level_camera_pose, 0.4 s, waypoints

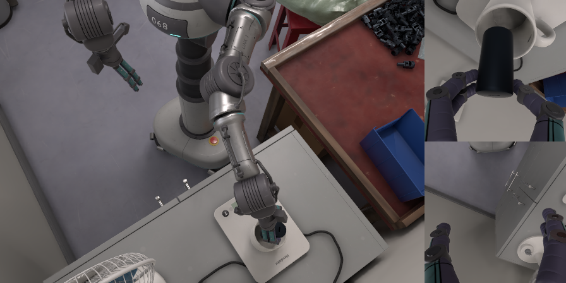R -195 627 385, 0 100 0, 90 0 -44, 83, tips 0 -50 96, 8 49 97, -8 49 97. L 141 783 97, 37 89 -26, 33 13 94, 29, tips 0 20 96, 8 -20 97, -8 -20 97. Camera 966, 0 93 36, 100 0 0
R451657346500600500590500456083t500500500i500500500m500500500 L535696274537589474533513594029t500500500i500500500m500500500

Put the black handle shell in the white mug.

L535701274537589474533513594014t500487495i500512497m500511497
